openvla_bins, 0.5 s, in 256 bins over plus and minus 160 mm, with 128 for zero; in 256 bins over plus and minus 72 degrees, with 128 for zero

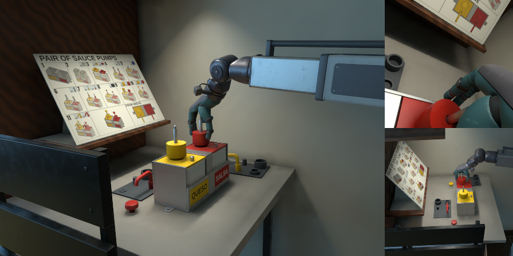R 26 16 946, 5 97 22, -56 -16 81, 62, tips 15 9 122, 24 86 123, 6 86 123, -9 32 77, -18 32 69. Base. Camera 388, -3 -98 -22

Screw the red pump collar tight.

127 128 128 126 51 111 170 128 128 128 128 128 128 128 128 128 128 128 128 128 128 129 128 128 128
